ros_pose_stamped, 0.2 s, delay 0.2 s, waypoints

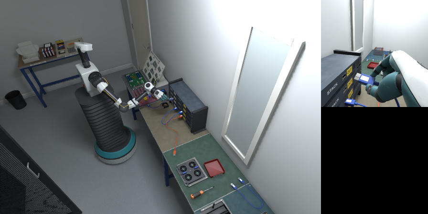R 489 -634 285, 53 -54 -65, -26 -84 49, 8, tips 17 30 124, 17 60 125, 7 45 63, -10 43 56, -22 42 51. Base. Camera -247 -1814 1564, 34 62 -70, 84 -53 -6
pose: {position: {x: 0.4888, y: -0.6340, z: 0.2847}, orientation: {x: 0.907, y: -0.046, z: 0.308, w: 0.283}}
gripper: {position: 0.0075}
thumb: {thumb_x: 0.0166, thumb_y: 0.0300, thumb_z: 0.1241}
index: {index_x: 0.0172, index_y: 0.0600, index_z: 0.1250}
middle: {middle_x: 0.0068, middle_y: 0.0451, middle_z: 0.0625}
ring: {ring_x: -0.0099, ring_y: 0.0430, ring_z: 0.0557}
little: {little_x: -0.0217, little_y: 0.0420, little_z: 0.0507}
base: {forward: 0.0000, left: 0.0000, turn_left: 0.000}

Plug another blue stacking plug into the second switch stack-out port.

pose: {position: {x: 0.5012, y: -0.6892, z: 0.2147}, orientation: {x: 0.955, y: -0.046, z: 0.283, w: 0.078}}
gripper: {position: 0.0000}
thumb: {thumb_x: 0.0184, thumb_y: 0.0530, thumb_z: 0.1161}
index: {index_x: 0.0197, index_y: 0.0381, index_z: 0.1158}
middle: {middle_x: 0.0067, middle_y: 0.0451, middle_z: 0.0626}
ring: {ring_x: -0.0101, ring_y: 0.0433, ring_z: 0.0554}
little: {little_x: -0.0213, little_y: 0.0420, little_z: 0.0507}
base: {forward: -0.0001, left: -0.0002, turn_left: 0.000}
